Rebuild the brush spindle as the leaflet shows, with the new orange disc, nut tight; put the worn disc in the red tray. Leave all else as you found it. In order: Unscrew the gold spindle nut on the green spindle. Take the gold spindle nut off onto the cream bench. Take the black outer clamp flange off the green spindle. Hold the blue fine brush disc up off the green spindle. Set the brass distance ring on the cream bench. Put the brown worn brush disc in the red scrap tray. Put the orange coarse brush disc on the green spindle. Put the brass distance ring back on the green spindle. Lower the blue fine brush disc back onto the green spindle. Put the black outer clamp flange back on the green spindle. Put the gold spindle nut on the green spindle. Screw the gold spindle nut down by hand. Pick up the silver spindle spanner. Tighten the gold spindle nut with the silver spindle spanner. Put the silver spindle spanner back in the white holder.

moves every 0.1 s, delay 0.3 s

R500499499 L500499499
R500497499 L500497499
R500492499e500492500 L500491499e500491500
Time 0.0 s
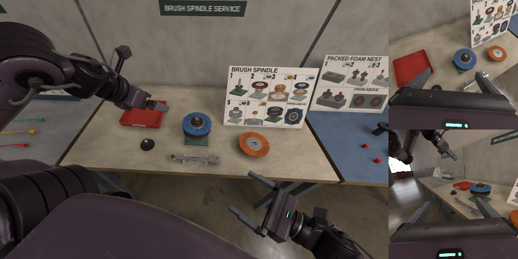C550 R529610284421507561561501579110e617572180 L463582345540573555580501440110e377566281

R500484499e500484500 L500483499e500483499
R500478498e500479500 L500477498e500477500
R500474498e501476500 L499474498e500476503
R500475499e501478500 L500475498e501478503
R500478499e500480500 L500478499e501479502
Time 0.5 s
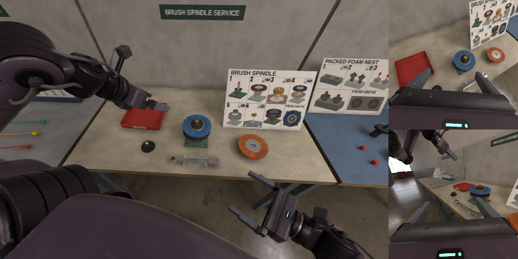C550 R529610284421507561561501579110e617571179 L463582345540573555580501440110e377566281

R500479499e500481500 L500479499e500479501
R499481499e500482500 L500481499e500481500
R499480499e500482500 L500480498e500480500
R500480498e500481500 L500480499e500480500
R500485498e499484500 L500485499e500483498
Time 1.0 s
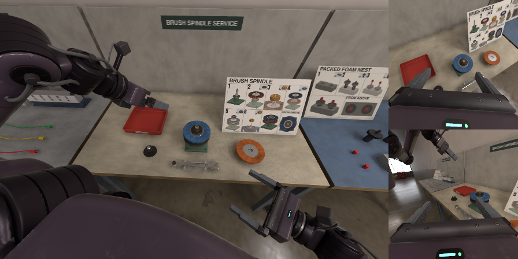C550 R529609284421507561561501579110e617570179 L463581345540574555580501440110e378565282

R500493499e499492501 L500492499e499489497
R500498499
hold
hold
hold
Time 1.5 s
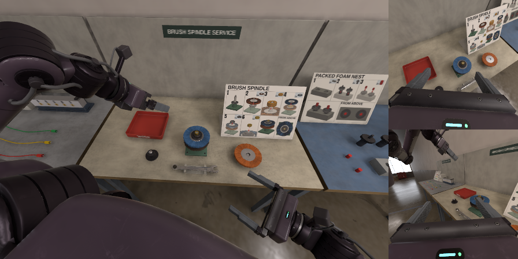C550 R529611284421507561561501579110e617572180 L463583346540573555580501440110e377566281

hold
B501500507
B504501520
B507502536
B510503550
B512504561
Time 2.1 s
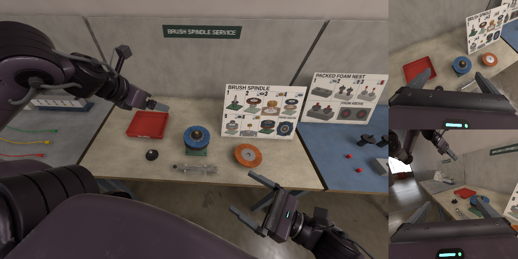C550 R529610284421507561561501579110e617571182 L463582346540573555580501440110e377566280

B513504567
B512504568
B512504565
B511503558
B509502546
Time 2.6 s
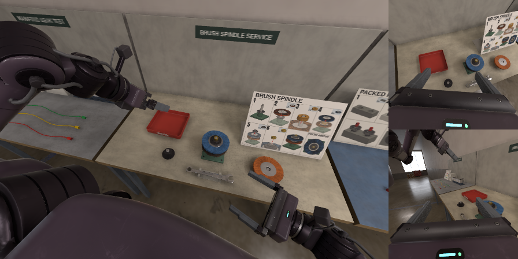C550 R529610284421507561561501579110e617571179 L463582345540574555580501440110e377566280

L501499498 B506502532
B503501516
hold
hold
hold
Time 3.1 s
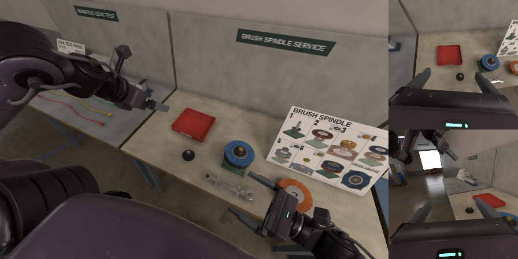C550 R529610283421507561561501579110e617571179 L463582345540574555580501440110e377566280

hold
hold
hold
hold
hold
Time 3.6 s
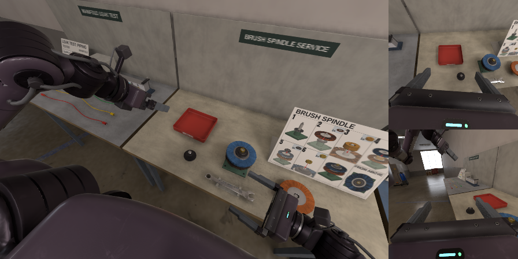C550 R529610284421507561561501579110e617571180 L463582345540573555580501440110e377566281

R500502505498499500460 L500503500499501500470
R501505515495498500460 L501509504498502501500
R503510529491496500460 L503518510495503502500e499489503
R504514540487495500500 L505525513494504502500e500484505
R504516547484495499500 L507529513494505502500
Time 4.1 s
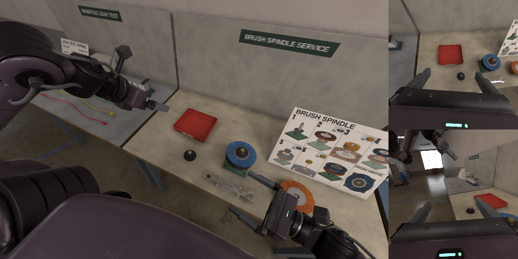C550 R529611286420508560560503580110e616576182 L463583346540574554580501440110e377565281

R504517548483495498460 L510529511494506502500
R504517547484495497460 L513529507496506501500
R504517546484496496463 L517529502498505501500
R504516545484496496500 L521528497499505501500
R505516544485497496500 L525528494500506500500
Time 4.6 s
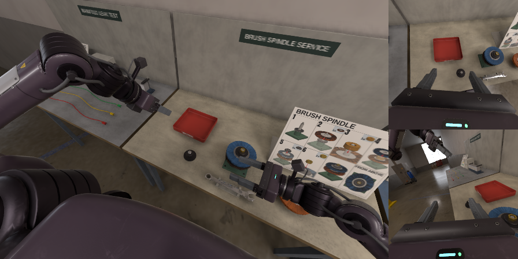C550 R531619309415523548553524582061e613595206 L467598353541581541574496433080e379558286

R505514540486500495500 L529528491501506499500
R505513534487503495500 L533527488502505498500
R506511527489505495500 L536526484503505497500
R506509521490507494500 L538526482504505497500
R506506515490509494500 L539525482505505497500
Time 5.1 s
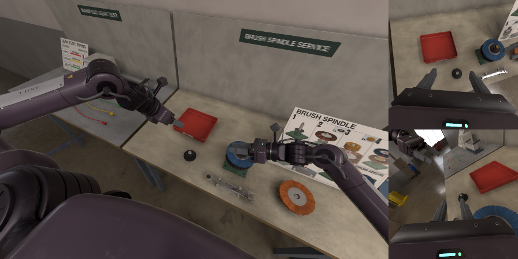C550 R533628333416541535552543574032e606594237 L480614351545582536567496425080e383555294

R506505510491511495500 L539525482505505497500e523498531
R505503504492513495500 L537525483504505497500e527498530
R505501500493515495500 L534522485504505497500
R505501497493516495500 L524516488
R505502496493516495500 L515509492502502499500
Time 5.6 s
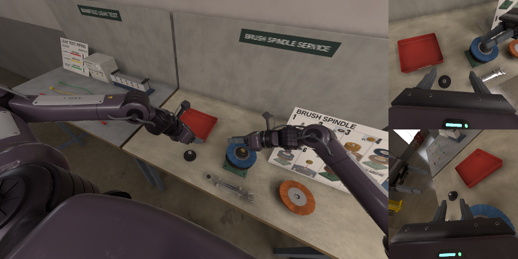C550 R536633343428557539568550553032e604592243 L503631342553576537558499419080e394555309

R504500497493515496500 L507503496
R504501497492515496500 L502501498
R504501497492516496500
R504501497492516497500
R505501497492516497500
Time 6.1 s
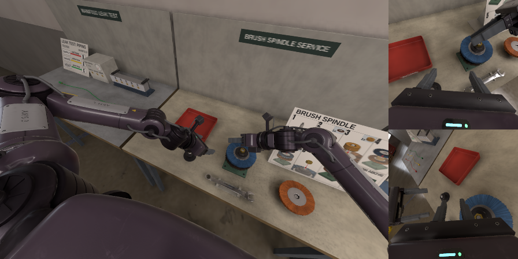C550 R538634343444568548583549526032e604594240 L510636339555574537556500417080e400557315

R505501497492516497500
R504501497492516498500
R504501497492516498500
R504501497492516498500
R505502497492516498500
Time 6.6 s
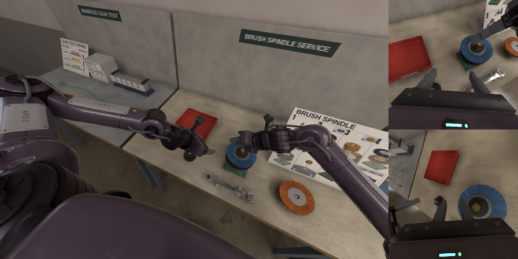C550 R541635342464578551589546492032e603593243 L510637339556574537556500417080e400557315

R505502497492517499500
R504501497492517499500e492491518
R504501496491516499500e495482520
R505500497491516500500e497477520
R505501497492517500500e497475519
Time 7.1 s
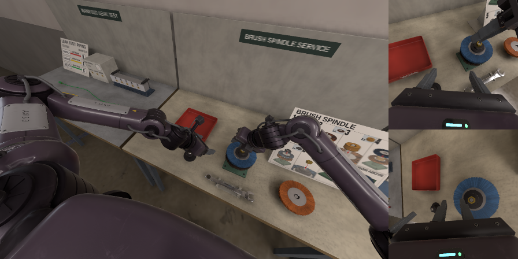C550 R543637341483587546580539455032e599591251 L510636339556574537556500417080e400557315

R505501496492517500500e495475519
R505501496492517501500e493475518
R505501497492517501500e492476517
R505501497492517501500e490476517
R505501496492517501500e490477515
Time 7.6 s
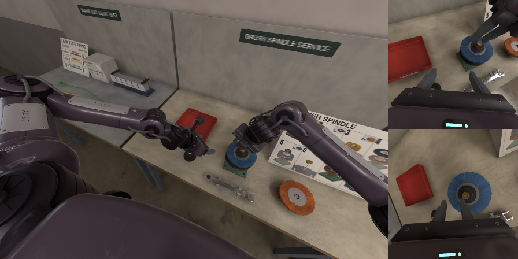C550 R546637340495593536564531429032e597578261 L510636339556574537556500417080e400556315

R505500497492517502500e489478514
R505501497492517502500e488480513
R504501496492517502500e488482511
R505501496493517502500e488481511
R505501497493517502500e488482509
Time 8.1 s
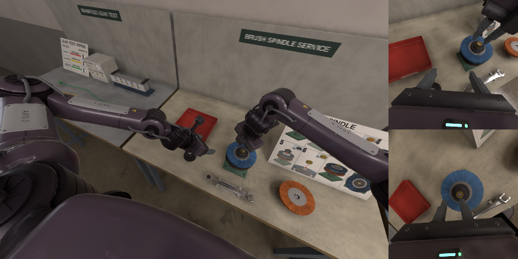C550 R548638339502598521536519409032e592566268 L510636339556574537556500417080e400557315

R505500497493517503500e487485510
R504500497493517503500e487490508
R504501496493516503500e487492508
R503501497495511502500e489494506
R503500498498507501500
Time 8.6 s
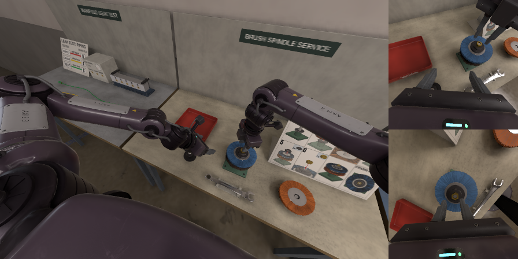C550 R551639338502600507504507400032e586557272 L510636339556574537556500417080e400557315

R501500497499503501500
R501499498
R501499498500500500500
R500499498
hold
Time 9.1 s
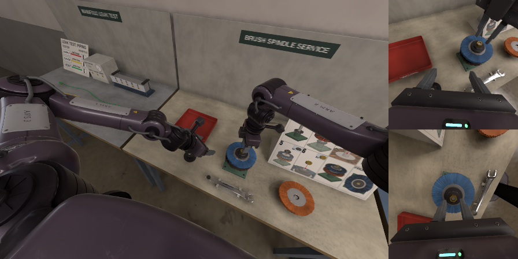C550 R552641338500600500488500401032e584557274 L510638338556574537555500417080e400557315

hold
R501499497 L500498498
L501498497
hold
hold
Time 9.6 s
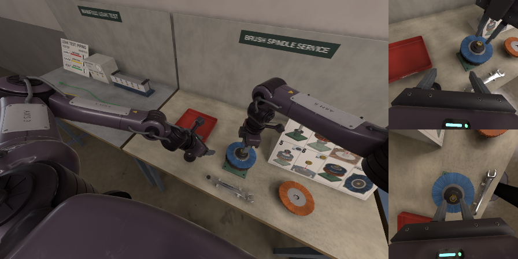C550 R552641337500600500488500401032e585557273 L510638338556574537555500417080e400557315

R500499498
hold
R500499498500507500500e497497503
R501499498500518500500e496490502
R501499498500531500500e495486502
R500499498500544500500e495482502
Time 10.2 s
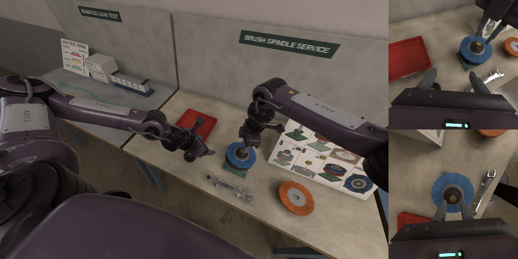C550 R552641337500600500484500401032e584556273 L511637338556574537556500417080e400557315

R500501498500551500500e492484503
R501500498500552500500e494488502
R501500498500553500500e496499502
R501500498500553500500e496501502
R501500498500548500500
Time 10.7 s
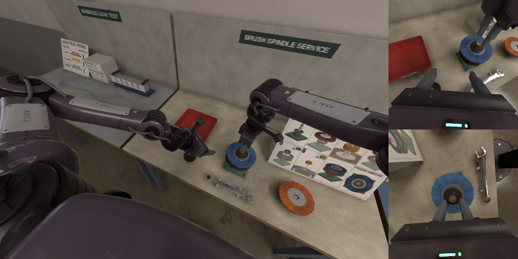C550 R552641337500600499424500435032e583548274 L511637338556574537555500417080e400557315

R500499498500538499500e496500502
R500501498500525500503
R500502499501513500500
R501506498500509500500
R501508498500510500500
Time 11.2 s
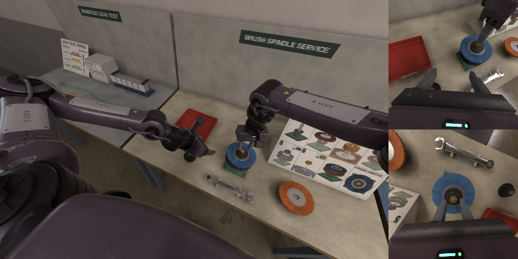C550 R552642337500600499402500517032e582548274 L511637338556574537556500417080e400557315

R500511499500511500494
R500512499501512500500
R500509499501511500500
R501506498500508500504
R500503498500504500479
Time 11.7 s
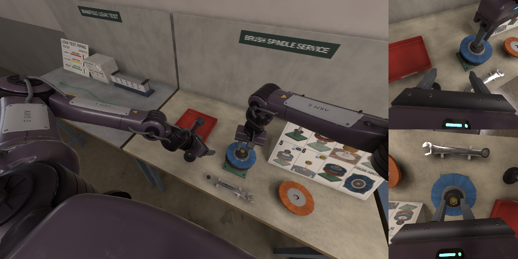C550 R552647337500600500407500537035e582553274 L511638338556574537556500417080e400557315

hold
hold
hold
hold
hold
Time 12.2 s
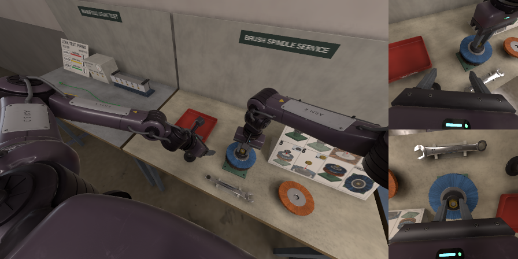C550 R552649337500600500410500544029e582554275 L511638338556574537555500417080e400557315

R501499498500490500500e496496502
R501499498500472500500
R501499498500457500500
R501499498500449500500e494487502
R500499498500447500500
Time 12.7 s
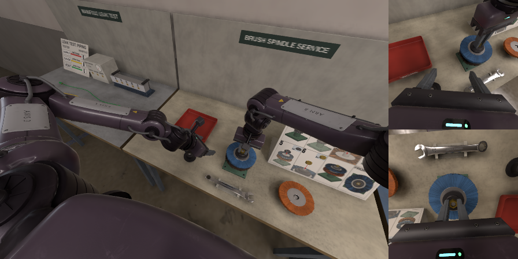C550 R552649337500600500406500533018e582552275 L511638338556574537556500417080e400557315

R500499498500446500500e490485503
R500499498500445500500
R500499498500445500500
R500499498500446500500e493495502
R500499498500446500500e497500501
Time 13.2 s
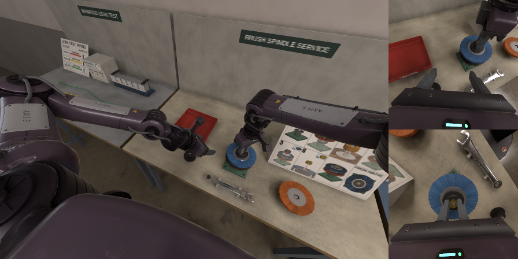C550 R552649337500600500420500441018e578544276 L511637338556574537555500417080e400557315

R500499498500445500500e498501501
R500499498500445500500e499503501
R500499498500446500500e499503501
R500499498500446500500e498501501
R500499497500445500500e498501501
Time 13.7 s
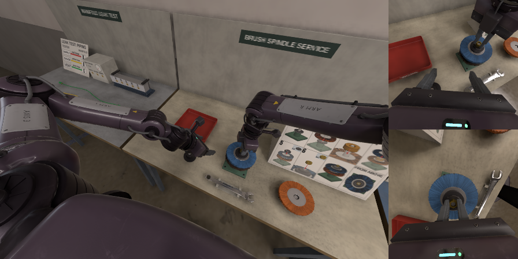C550 R552649337500600500511500401018e577542275 L511637338556574537556500417080e400557315

R500499497500445500500e498502501
R500499497500446500500e499503501
R500499497500445500500e497503502
R500499497500445500500e497503502
R500499497499446500500e496502502
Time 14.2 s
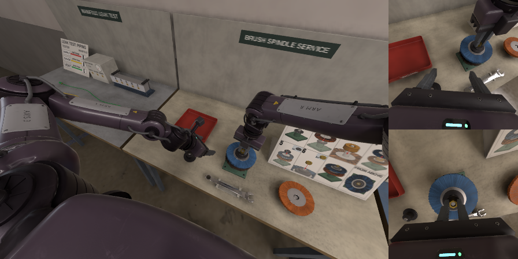C550 R552649337500600500591500458018e578542275 L511637338556574537556500417080e400557315

R500499497499446500500e496502502
R501499497500445500500e496501502
R501499497500445500500e498502501
R501499497500445500500e497504502
R501499497500448500500e496501502
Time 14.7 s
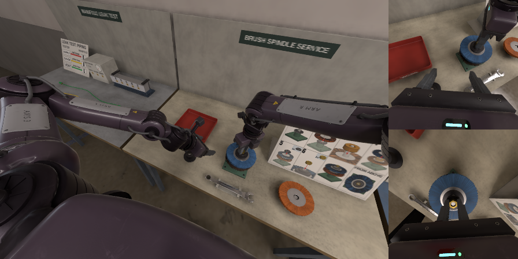C550 R552649338500600500582500557018e577542275 L511638338556574537556500417080e400557315

R501499497500453500500e496501502
R501499497500465500500
R501499498500484500500
R501499498500496500500
hold
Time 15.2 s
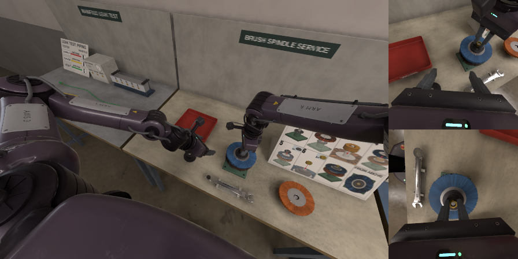C550 R552648337500600500501500600018e577541275 L511637338556574537556500417080e400557315

hold
R501499498500501500514
R501499498500501500509
hold
R501499498500503500500
R501499498500518500500
